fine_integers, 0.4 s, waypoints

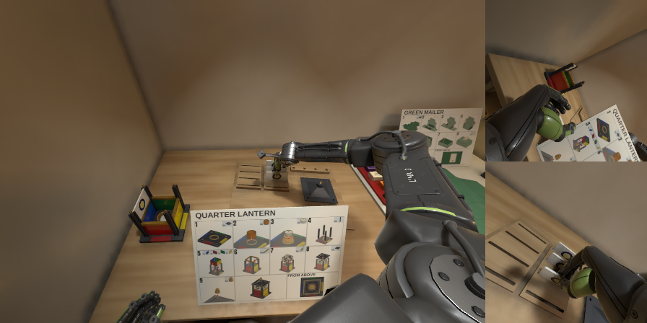R 558 -452 82, 1 1 -100, 85 -52 0, 0, tips 16 37 124, 24 52 126, 7 52 125, -10 40 62, -21 39 56. L 273 99 151, 42 -90 8, -88 -39 26, 26, tips 15 -27 124, 21 -67 125, 4 -67 126, -12 -68 122, -27 -70 109. Base. Camera 96 -40 678, 67 -34 -67, -45 -89 0
55799,-45195,8153,-27380,-15389,-141,0,1550,3741,12389,2448,5167,12604,666,5211,12456,-977,4013,6221,-2059,3906,5571,27253,9858,15130,15024,-6997,13769,2560,1502,-2659,12439,2093,-6735,12503,411,-6703,12569,-1242,-6809,12172,-2744,-6980,10896,0,0,0

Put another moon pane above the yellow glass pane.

55647,-40408,12901,-25934,-17793,-244,0,1641,5093,11911,2187,4306,12293,612,4636,12202,-972,4057,5799,-2061,3918,5328,27199,9854,15147,15014,-7006,13782,2547,1515,-2652,12443,2094,-6743,12572,410,-6706,12547,-1246,-6738,12174,-2715,-6946,10935,-4,2,-1
